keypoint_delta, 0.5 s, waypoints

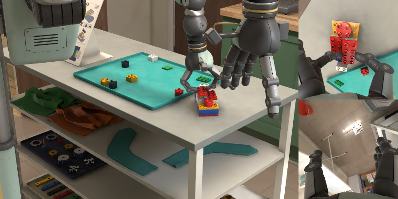R 189 358 837, 0 100 0, -29 0 96, 126, tips 0 -75 145, 23 74 147, 0 74 147, -23 74 147. L 171 639 1517, 13 99 0, -99 13 -3, 25, tips 0 24 129, 23 -100 131, 0 -19 131, -23 -97 134. Base. Camera 702, 0 40 92, 100 1 0

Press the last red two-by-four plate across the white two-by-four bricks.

R500500500 L500510500504500500495501500t500499499i500500500m500502500r500496497 B500500500
